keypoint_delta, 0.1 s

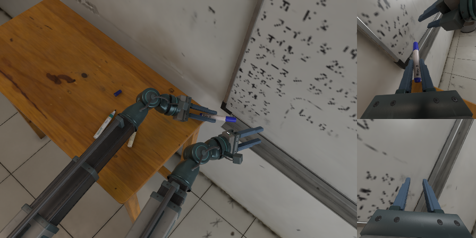R 307 942 440, 88 27 40, 0 83 -55, 34. L 167 975 523, 91 40 -1, -15 32 -94, 16. Camera 1032, 5 89 46, 100 -5 0

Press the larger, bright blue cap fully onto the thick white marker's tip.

R530500475509500483505500483 L536500483498503503501497490
